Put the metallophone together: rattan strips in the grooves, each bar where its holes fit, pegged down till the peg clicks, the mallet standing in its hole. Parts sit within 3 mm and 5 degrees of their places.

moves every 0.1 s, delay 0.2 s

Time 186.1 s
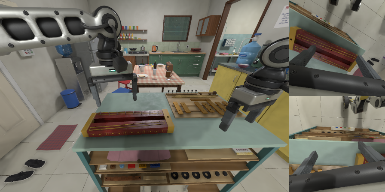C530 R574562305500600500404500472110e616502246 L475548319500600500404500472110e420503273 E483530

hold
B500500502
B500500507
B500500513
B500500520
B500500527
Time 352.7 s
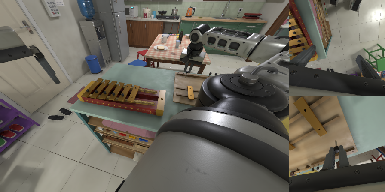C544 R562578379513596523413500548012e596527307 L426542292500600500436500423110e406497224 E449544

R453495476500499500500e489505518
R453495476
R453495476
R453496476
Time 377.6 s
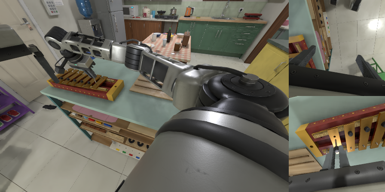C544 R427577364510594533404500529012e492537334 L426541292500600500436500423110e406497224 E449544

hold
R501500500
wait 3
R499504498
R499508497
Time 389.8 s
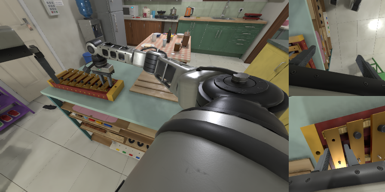C544 R442593367500600500404500529039e509545341 L426542292500600500436500423110e406497224 E449544

R500492500
R502484500
R509479503
R519479508501501499486e517489506
R532486514502501499500e529492508
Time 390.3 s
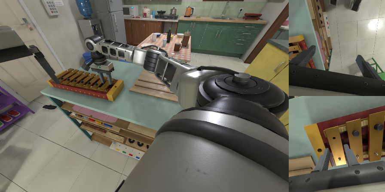C544 R443589367500600500404500529039e509544341 L426542292500600500436500423110e406497224 E449544

R542495517502500499500e537497508
R547499519502500499500
R548499520503501499500
R548499520503501499500
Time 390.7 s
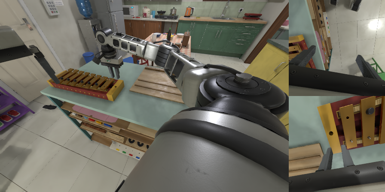C544 R458584374501600503405500530025e521540344 L426542292500600500436500423110e406497224 E449544

R548499520502500499500
R548499520502500499500
R548498520503501499500
R548499520503501499500
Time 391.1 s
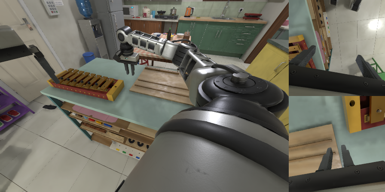C544 R480583382502600507405500531025e539540345 L426542292500600500436500423110e406497224 E449544

R548499520503501499500
R549499520503501498500
R548498520
R548499520503500499500
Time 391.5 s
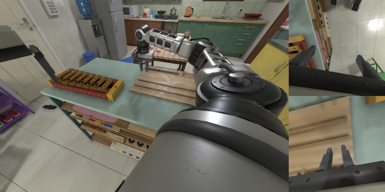C544 R501583391503599512405499532025e554538342 L426542292500600500436500423110e406497224 E449544

R548499520503500499500
R548498520503501499500
R548498520503501499500
R548499520503501499500
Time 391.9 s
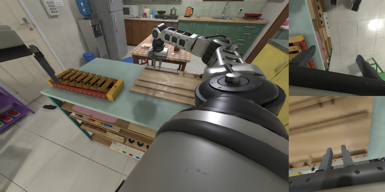C544 R523582400505599516405500532025e565534337 L426542292500600500436500423110e406497224 E449544

R548499520503501499500
R549498520503500498500
R548499520503500498500
R545503519503501499500
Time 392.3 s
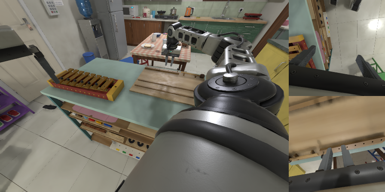C544 R544581409506598520406499533025e572532334 L426542292500600500436500423110e406497224 E449544

R540507516503501499500
R526511511
R512513506
R504509502
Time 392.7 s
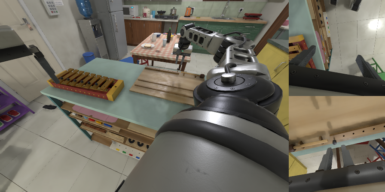C544 R563583416508597524406500534025e573531333 L426542292500600500436500423110e406497224 E449544

hold
hold
hold
hold
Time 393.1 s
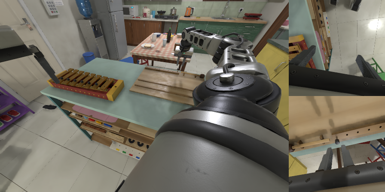C544 R565586417508597524406500534025e573532333 L426542292500600500436500423110e406497224 E449544

hold
R499508500
R498516500
R498519501
R499516500
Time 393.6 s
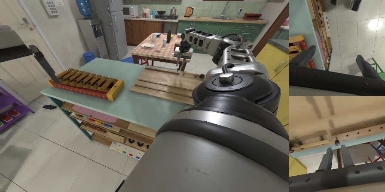C544 R565589417509597524406500534025e573532333 L426542292500600500436500423110e406497224 E449544

R500509500
R500502500
hold
R500500500500500500475
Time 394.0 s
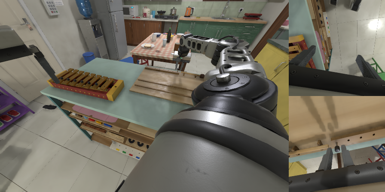C544 R565594418509597524406500534025e572533334 L426542292500600500436500423110e406497224 E449544

R500500500
hold
hold
hold
hold
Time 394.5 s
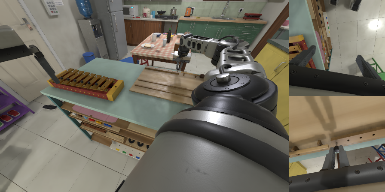C544 R564594417509597524406500534012e572533334 L426542292500600500436500423110e406497224 E449544

R500492500
R499483499
R493475496
R483473493
R469481486
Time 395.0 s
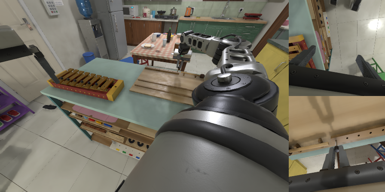C544 R564589417509597524406500534012e572533333 L426542292500600500436500423110e406497224 E449544

R458490481500499500500
R454495478
R452496478
R451496478
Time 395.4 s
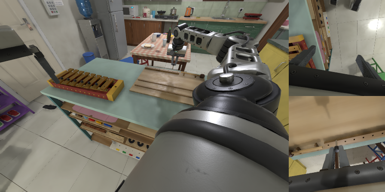C544 R549582410509597525406500533012e575531332 L426542292500600500436500423110e406497224 E449544

R451496478
R451496477500499500500e486504510
R451495477e484504510
R451495477e480505512
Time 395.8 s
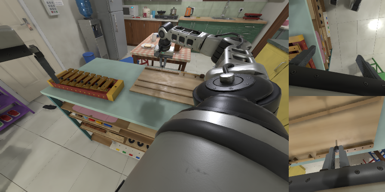C544 R527580400509597525406500533012e572532334 L426542292500600500436500423110e406497224 E449544

R452496478499499500500
R452496478
R451496478
R451495478500499501500
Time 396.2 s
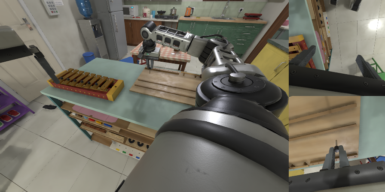C544 R505578390509597524405500532012e563534338 L426542292500600500436500423110e406497224 E449544

R452495478
R452495478
R451496477e460502506
R451496477500499500500e458499504
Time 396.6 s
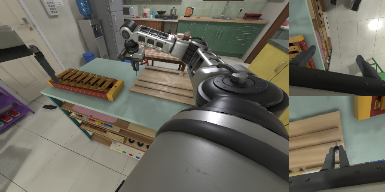C544 R484576381508597524405500531012e548538343 L426542292500600500436500423110e406497224 E449544

R452495478
R452495478
R452496478500499500500e456491496
R454500479e459491493
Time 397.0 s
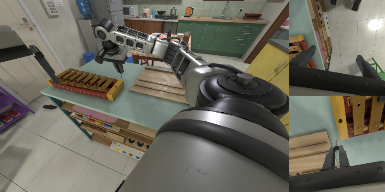C544 R462573371508597524405500530012e529538345 L426542292500600500436500423110e406497224 E449544

R459503481e462497491
R472510487e476502493
R486512494
R495508498
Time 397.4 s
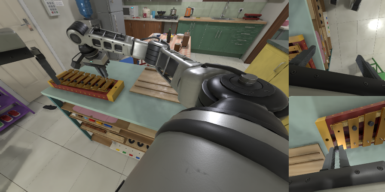C544 R443575362508597524404500529012e510537342 L426543292500600500436500423110e406497224 E449544

hold
hold
hold
R499504498
R499508496
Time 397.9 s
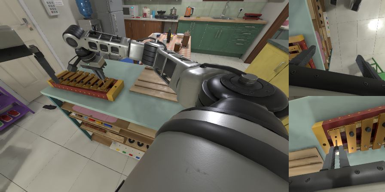C544 R441577361508597524404500530012e507537341 L426542292500600500436500423110e406497224 E449544

R499510497
R499510499
R500512500
R500514500
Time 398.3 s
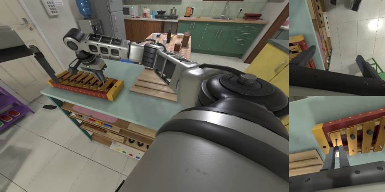C544 R440580360508597524404500529012e507538341 L426542292500600500436500423110e406497224 E449544

R500514500
R500516500
R501516500
R501518500
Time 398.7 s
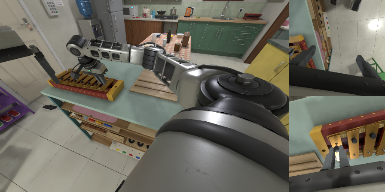C544 R440585360507597525404499530012e507541341 L426542292500600500436500423110e406497224 E449544

R501515500
R501508500
hold
hold
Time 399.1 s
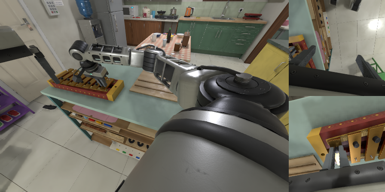C544 R440589360507597525404499530013e507543341 L426542292500600500436500423110e406497224 E449544

R501502500
R501501500499500500511
hold
R501500500
hold
R500498500
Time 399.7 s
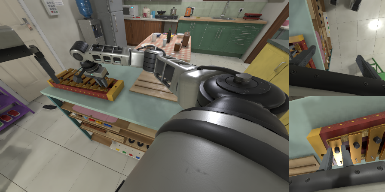C544 R440589360507597524404499530024e508543341 L426542292500600500436500423110e406497224 E449544

R501492500
R503485501
R511482504499503501500
R522482507498507502507
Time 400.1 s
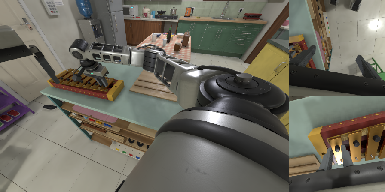C544 R440587360507597524404500530024e508542341 L426542292500600500436500423110e406497224 E449544

R535489510496511504500e536496509
R545498513495514506500e548498509
R548501515495515507500
R548501515495515507500
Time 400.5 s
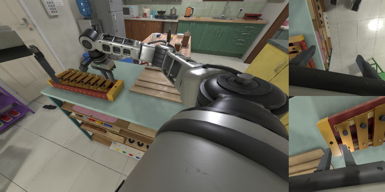C544 R453581364505598519409496542031e517540344 L426542292500600500436500423110e406497224 E449544

R548501515495515507500
R548500516496515507500
R548500516497515508500
R548501515497514508500
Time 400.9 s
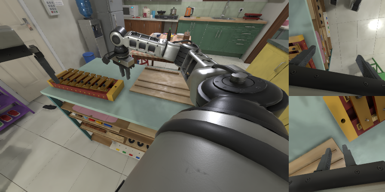C544 R474581370497599512422490562031e541540344 L426542292500600500436500423110e406497224 E449544

R548501516497514508500
R547500516498514508500
R547500516499514508500
R547500517499514508500
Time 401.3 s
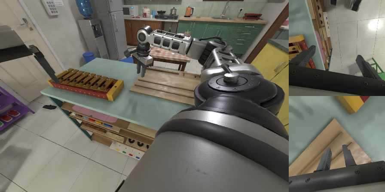C544 R495581377487599510439484578031e563536338 L426542292500600500436500423110e406497224 E449544

R548500517499514508500
R548500517500514508500
R548499517501513508500e523486478
R548500518501513508500
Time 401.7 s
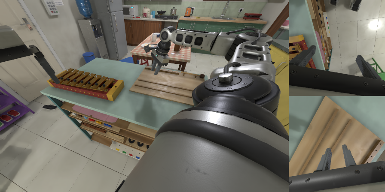C544 R517581384477597513460479589031e579528328 L426542292500600500436500423110e406497224 E449544

R548500518502514508500
R549500517502514507500
R548499518502513507500
R548500518503513507500
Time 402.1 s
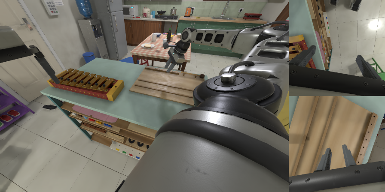C544 R538581392469593521483473595031e588522319 L426542292500600500436500423110e406497224 E449544

R549500518504513507500
R549499518504513507500
R549499519505513506500
R548500518505513506500
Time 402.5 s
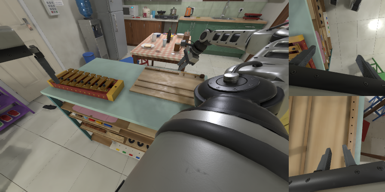C544 R560581400464588532505468594031e592521313 L426542292500600500436500423110e406497224 E449544

R546503517505512505500
R541508515504510504500
R527512511503507503500
R513513506
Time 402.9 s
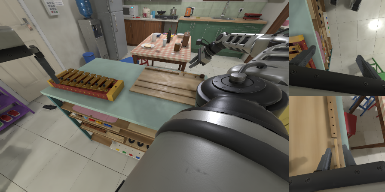C544 R581582408464582545526462589031e593524312 L426542292500600500436500423110e406497224 E449544

R504508502501501500500
hold
hold
hold
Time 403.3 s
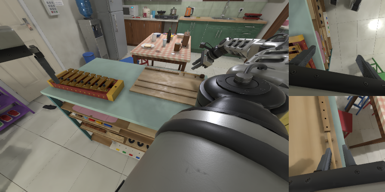C544 R586586410464580549531461587031e592527314 L426542292500600500436500423110e406497224 E449544

R500508500
R500517500
R500525500
R500530500
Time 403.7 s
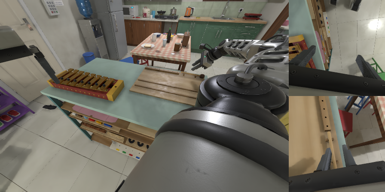C544 R586588410464580549530461587031e592528314 L426542292500600500436500423110e406497224 E449544

R500526500
R500517500e497510502
R500508500
hold
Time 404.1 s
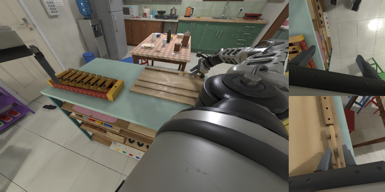C544 R586600410464580549531461587031e590531317 L426542292500600500436500423110e406497224 E449544

hold
R500500500500501500470
hold
hold
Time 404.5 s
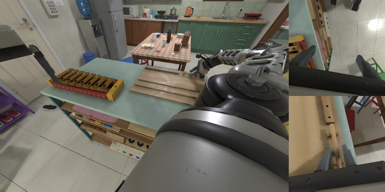C544 R586600410464580549531461587028e590533317 L426541292500600500436500423110e406497224 E449544

hold
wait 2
R500492500
R499484499499499499500
R493479496498497498500
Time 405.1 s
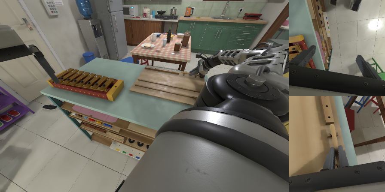C544 R586600410464580549531461586011e590533317 L426542292500600500436500423110e406497224 E449544

R485478494498495496500
R476484489496492493500
R468492486495489491500
R465496485495487489500
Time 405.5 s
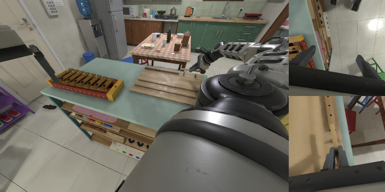C544 R582591408466583545524462589011e592529314 L426542292500600500436500423110e406497224 E449544

R464496484495487488500
R464495484496487488500
R465495485497487488500
R466496486498486488500
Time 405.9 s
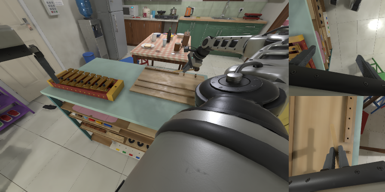C544 R566589401474591532500467594011e592523314 L426542292500600500436500423110e406497224 E449544

R466496486499486488500
R466495486500487488500
R466494486501487488500
R467495487501487488500
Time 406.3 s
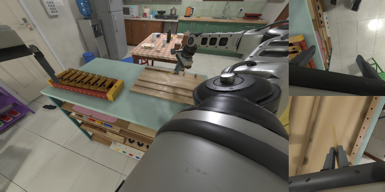C544 R551587395486596526474471592011e590521316 L426542292500600500436500423110e406497224 E449544

R467495488502487488500
R467495488503486489500
R467494488503486489500
R468494488504487489500
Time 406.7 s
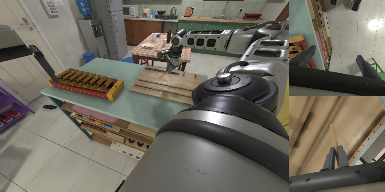C544 R536584389498596527451476584011e586522321 L426542292500600500436500423110e406497224 E449544

R467495489505487489500
R467495489506486490500
R467494490506486490500
R468493490507486490500
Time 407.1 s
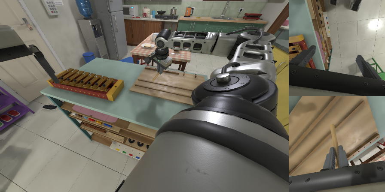C544 R521582384508594534431481570011e580527328 L426542292500600500436500423110e406497224 E449544

R468494490508486491500
R467494490508487492500
R467494490508487492500e474511514
R467493491509486493500
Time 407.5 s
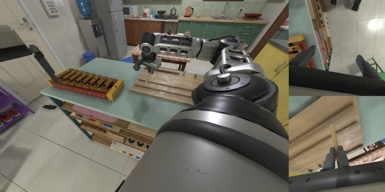C544 R507579380513588547416485551011e571533334 L426542292500600500436500423110e406497224 E449544

R467493491510486494500
R467494490510486494500
R467494490510486494500
R467494490510486495500
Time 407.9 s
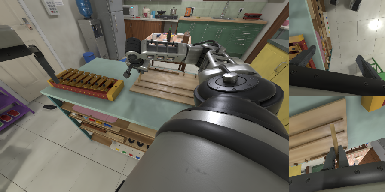C544 R492576375510579561405489531011e560538340 L426541292500600500436500423110e406497224 E449544

R466493490511486496500
R466493491511486496500
R466493490511485497500
R467493490511485498500
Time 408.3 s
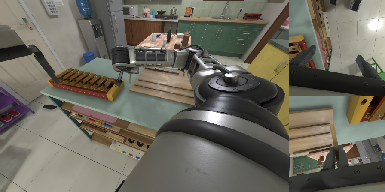C544 R477573371501567574401493508011e548543343 L426541292500600500436500423110e406497224 E449544

R467494490511486498500
R468497490510487499500
R471501491509488500500
R481507494507491500500
